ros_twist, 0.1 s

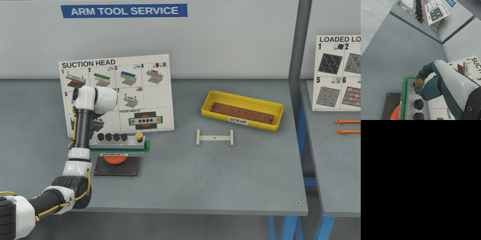R 569 -245 154, -1 1 -100, 41 91 0, 18, tips 16 31 124, 23 63 125, 7 64 125, -10 41 62, -21 40 56. Base. Camera -595 -686 1379, 71 6 -70, 4 -100 -5

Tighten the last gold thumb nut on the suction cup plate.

twist: {linear: {x: -0.001, y: 0.002, z: -0.005}, angular: {x: -0.01, y: -0.03, z: -1.85}}
gripper: {position: 0.003}
thumb: {thumb_x: 0.000, thumb_y: 0.000, thumb_z: 0.000}
index: {index_x: 0.000, index_y: 0.000, index_z: 0.000}
middle: {middle_x: 0.000, middle_y: 0.000, middle_z: 0.000}
ring: {ring_x: 0.000, ring_y: 0.000, ring_z: -0.011}
little: {little_x: 0.000, little_y: 0.000, little_z: 0.000}
cmd_vel: {linear: {x: 0.000, y: 0.000}, angular: {z: 0.00}}
